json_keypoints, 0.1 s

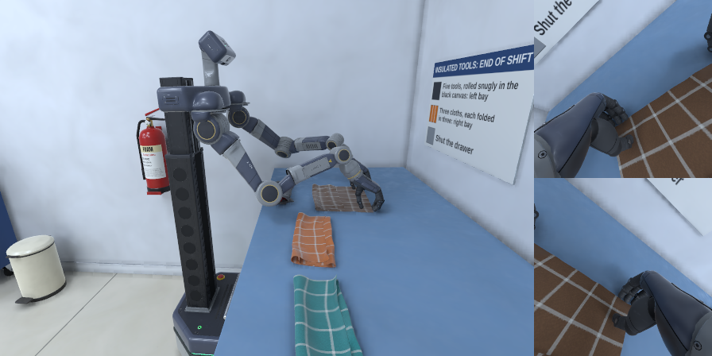R 648 -113 835, 1 3 -100, 100 -5 1, 29, tips 15 24 124, 21 69 125, 4 68 125, -13 68 122, -27 71 109. L 656 111 835, 0 -3 -100, -100 5 0, 28, tips 15 -25 124, 21 -69 125, 4 -69 125, -13 -69 122, -28 -71 110. Base. Camera 389 -1168 1282, -12 95 -30, 99 11 -4
{"right": {"points": [646.7, -116.1, 954.9, 622.8, -111.2, 834.8, 672.2, -113.9, 835.1], "thumb": [14.6, 24.1, 124.1], "index": [20.8, 68.8, 125.1], "middle": [4.3, 68.4, 125.1], "ring": [-12.9, 68.2, 121.9], "little": [-27.3, 70.6, 109.3]}, "left": {"points": [656.0, 115.5, 954.9, 631.8, 112.6, 835.0, 680.1, 110.2, 835.1], "thumb": [14.6, -25.4, 124.2], "index": [21.3, -68.6, 125.0], "middle": [4.2, -69.0, 124.8], "ring": [-12.5, -69.0, 121.6], "little": [-27.8, -70.6, 109.6]}, "base": [0.0, 0.0, 0.000]}

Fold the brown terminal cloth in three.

{"right": {"points": [643.6, -116.3, 953.2, 623.4, -111.8, 833.1, 665.5, -114.0, 833.4], "thumb": [14.6, 28.1, 124.0], "index": [20.8, 64.9, 125.1], "middle": [4.3, 63.6, 125.1], "ring": [-12.9, 62.4, 121.9], "little": [-27.3, 65.7, 109.3]}, "left": {"points": [652.7, 115.6, 952.2, 632.3, 112.5, 832.2, 673.7, 110.5, 832.4], "thumb": [15.4, -28.7, 124.3], "index": [21.3, -65.2, 124.9], "middle": [4.2, -65.1, 124.8], "ring": [-12.5, -64.1, 121.6], "little": [-27.8, -65.8, 109.6]}, "base": [0.0, 0.1, 0.000]}
